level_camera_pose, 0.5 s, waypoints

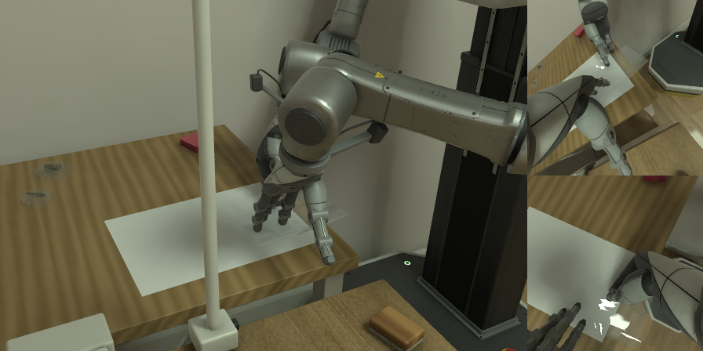R 27 519 845, 6 65 -75, -36 72 59, 0, tips 17 43 136, 19 56 136, 7 48 68, -11 47 61. L 66 490 674, 15 95 -27, 41 -31 -86, 104, tips 6 32 123, 28 -143 117, 5 -166 110, -16 -144 117. Camera 539, 1 49 87, 100 -1 0
R507630461506565425464572559000t500500500i500500500m500500500r500500500 L516623418515595473541469414104t500500500i500500500m500500500r500500500

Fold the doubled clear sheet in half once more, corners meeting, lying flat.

R509630462497565424471572563000t502510497i501491497m500500502r500499502 L516623419515595473542469414104t500500501
